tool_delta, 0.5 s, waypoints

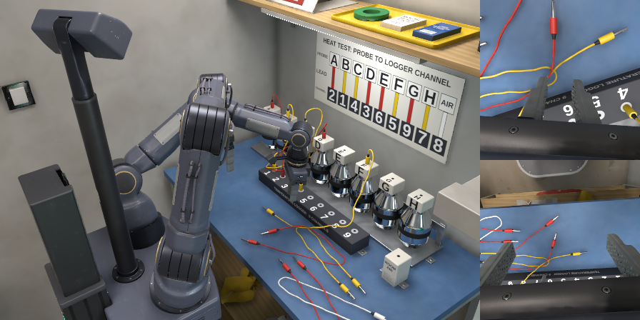R -94 684 1092, 0 100 0, -55 0 83, 110. L 128 887 1173, -11 99 -1, -13 0 99, 29. Base. Camera 1030, -3 54 84, 100 5 0

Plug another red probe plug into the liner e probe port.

R500501500500500500500 L553484578503550492502 B500500500
